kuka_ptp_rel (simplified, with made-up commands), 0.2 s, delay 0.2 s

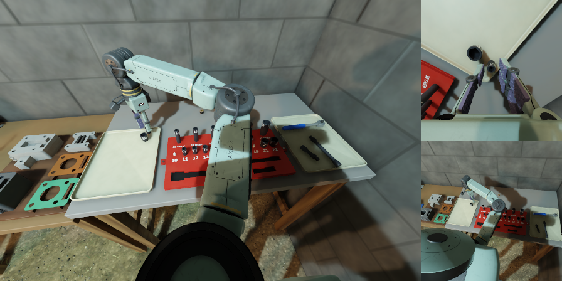R joints 26 102 -81 87 -78 99 -61, 749 179 46, 0 0 -100, 83 55 0, 30. Torso joints 579. Base. Camera 235 -13 459, 68 -11 -73, -16 -99 0

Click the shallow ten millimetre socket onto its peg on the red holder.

PTP_REL {A1 0.00, A2 -0.04, A3 -0.06, A4 0.03, A5 -0.04, A6 -0.05, A7 0.01}
